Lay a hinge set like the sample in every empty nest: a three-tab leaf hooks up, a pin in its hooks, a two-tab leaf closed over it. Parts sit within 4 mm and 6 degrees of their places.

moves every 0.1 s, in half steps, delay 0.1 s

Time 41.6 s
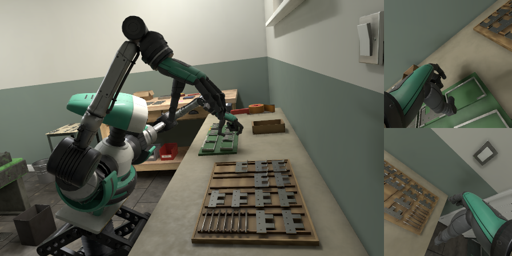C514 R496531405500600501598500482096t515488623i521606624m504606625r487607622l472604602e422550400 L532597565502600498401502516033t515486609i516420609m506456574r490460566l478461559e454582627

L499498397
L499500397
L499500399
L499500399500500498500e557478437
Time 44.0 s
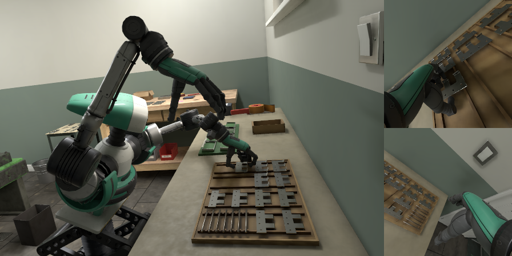C514 R496531405500600501598500482096t515488623i521606624m504606625r487607622l472604602e422550400 L533609500505600499402505518033t515486609i516420609m506456574r490460566l478461559e486576588

hold
hold
Lt501495498i501505498
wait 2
Lt500499500i500501500
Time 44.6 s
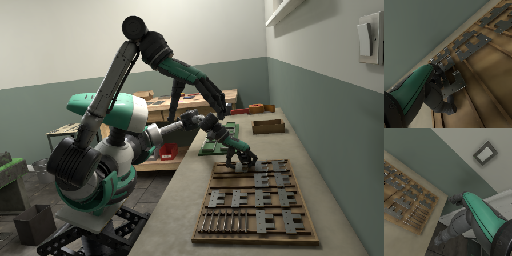C514 R496531405500600501598500482096t515488623i521606624m504606625r487607622l472604602e422550400 L533609500505600499402505518028t516483607i516424608m506456574r490460566l478461559e485576588

Li500503499m500500499r500500499
Lt499498500i500505499m500500497r500500497l501500497
L500496500t500498500
L500490500t501495498i501505499m500500497r500500497
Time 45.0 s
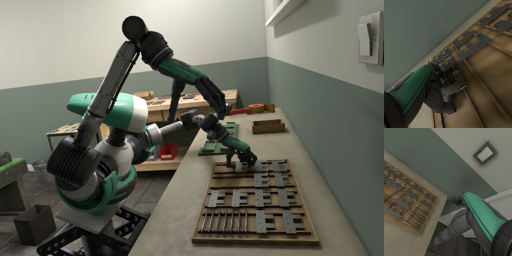C514 R496531405500600501598500482096t515488623i521606624m504606625r487607622l472604602e422550400 L533609500505600499402505518027t516483608i516425608m506456572r490460564l479461558e485576588

L498478502t501495498m500500497r500500497l501500498
L498468504i501504499m500500497l500500498
L498462518m500500497r500500497l500500498
L497460540m500500497l500499498e483482534
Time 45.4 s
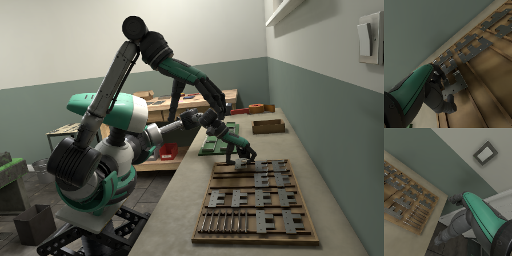C514 R496531405500600501598500482096t515488623i521606624m504606625r487607622l472604602e422550400 L533603502505600499402505518026t517482607i517426607m506456568r490460561l479461555e485574588

L495466568
L492478590498500502500m500499498r500499498l500499498
L491490604
L490496608500498502500
